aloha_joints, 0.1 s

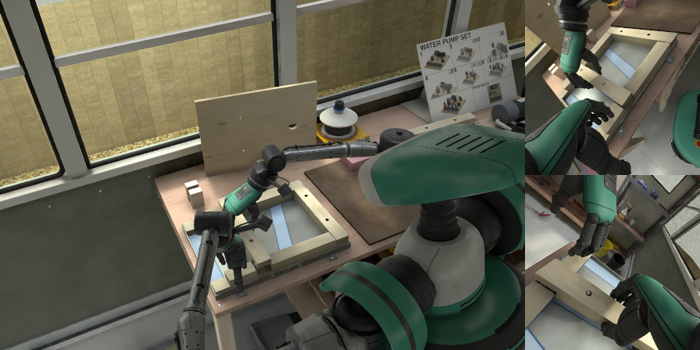R joints 97 17 -82 80 92 -58 -12, 545 107 58, 0 1 -100, 29 96 1, 32, tips 14 22 124, 21 69 126, 4 69 125, -12 70 121, -27 69 109. L joints 99 78 -77 125 98 -77 10, 410 223 86, -28 9 -96, -73 62 27, 80, tips 15 1 125, 21 -94 125, 4 -95 126, -13 -95 121, -28 -95 107. Torso joints 188. Base. Camera -221 646 950, 62 -50 -60, -66 -75 -6
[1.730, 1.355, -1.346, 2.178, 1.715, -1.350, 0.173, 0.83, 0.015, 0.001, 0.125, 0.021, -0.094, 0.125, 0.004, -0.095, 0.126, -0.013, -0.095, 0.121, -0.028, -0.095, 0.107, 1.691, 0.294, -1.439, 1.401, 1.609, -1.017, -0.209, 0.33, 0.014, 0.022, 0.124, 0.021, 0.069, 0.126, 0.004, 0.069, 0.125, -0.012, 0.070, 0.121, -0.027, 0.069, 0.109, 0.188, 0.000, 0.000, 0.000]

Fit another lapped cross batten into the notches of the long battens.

[1.730, 1.353, -1.347, 2.175, 1.715, -1.351, 0.171, 0.83, 0.015, 0.002, 0.124, 0.021, -0.094, 0.125, 0.005, -0.095, 0.126, -0.013, -0.095, 0.121, -0.027, -0.095, 0.107, 1.681, 0.287, -1.437, 1.381, 1.623, -1.025, -0.243, 0.18, 0.019, 0.055, 0.113, 0.020, 0.051, 0.120, 0.005, 0.060, 0.122, -0.012, 0.066, 0.120, -0.027, 0.065, 0.109, 0.188, 0.000, 0.000, 0.000]
